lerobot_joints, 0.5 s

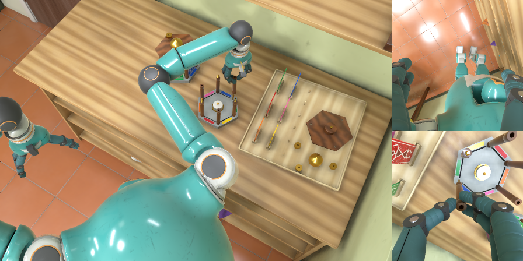R joints 114 14 100 104 85 95 12, 394 -503 170, 0 -1 -100, 27 96 -1, 3, tips 0 -9 145, 12 10 146, -12 12 146. L joints 131 72 -58 121 -47 106 -1, 300 146 377, 0 0 -100, 0 -100 0, 126, tips 0 75 145, 12 -74 147, -12 -74 147. Torso joints 437. Base. Camera -225 -51 1257, 41 -19 -89, -47 -88 -3
{"right_j1.pos": 114.2, "right_j2.pos": 13.5, "right_j3.pos": 99.7, "right_j4.pos": 104.3, "right_j5.pos": 84.9, "right_j6.pos": 95.4, "right_j7.pos": 11.6, "right_grip.pos": 2, "right_thumb_x.pos": 0.0, "right_thumb_y.pos": -9.1, "right_thumb_z.pos": 145.5, "right_index_x.pos": 11.5, "right_index_y.pos": 9.8, "right_index_z.pos": 146.0, "right_middle_x.pos": -11.5, "right_middle_y.pos": 12.4, "right_middle_z.pos": 146.4, "left_j1.pos": 130.6, "left_j2.pos": 71.5, "left_j3.pos": -58.0, "left_j4.pos": 120.6, "left_j5.pos": -46.8, "left_j6.pos": 106.1, "left_j7.pos": -1.1, "left_grip.pos": 100, "left_thumb_x.pos": 0.0, "left_thumb_y.pos": 75.1, "left_thumb_z.pos": 145.4, "left_index_x.pos": 11.5, "left_index_y.pos": -74.1, "left_index_z.pos": 146.5, "left_middle_x.pos": -11.5, "left_middle_y.pos": -74.1, "left_middle_z.pos": 146.5, "t1.pos": 436.9, "forward.pos": 0.0, "left.pos": 0.0, "turn_left.pos": 0.0}

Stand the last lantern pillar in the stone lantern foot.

{"right_j1.pos": 113.4, "right_j2.pos": 13.3, "right_j3.pos": 100.6, "right_j4.pos": 104.6, "right_j5.pos": 86.0, "right_j6.pos": 94.8, "right_j7.pos": 11.4, "right_grip.pos": 0, "right_thumb_x.pos": 0.0, "right_thumb_y.pos": -4.9, "right_thumb_z.pos": 143.6, "right_index_x.pos": 11.5, "right_index_y.pos": 8.1, "right_index_z.pos": 145.6, "right_middle_x.pos": -11.5, "right_middle_y.pos": 7.0, "right_middle_z.pos": 144.7, "left_j1.pos": 130.6, "left_j2.pos": 71.6, "left_j3.pos": -58.0, "left_j4.pos": 120.6, "left_j5.pos": -46.8, "left_j6.pos": 106.0, "left_j7.pos": -1.2, "left_grip.pos": 100, "left_thumb_x.pos": 0.0, "left_thumb_y.pos": 75.2, "left_thumb_z.pos": 145.4, "left_index_x.pos": 11.5, "left_index_y.pos": -74.1, "left_index_z.pos": 146.5, "left_middle_x.pos": -11.5, "left_middle_y.pos": -74.1, "left_middle_z.pos": 146.5, "t1.pos": 436.9, "forward.pos": 0.0, "left.pos": 0.0, "turn_left.pos": 0.0}
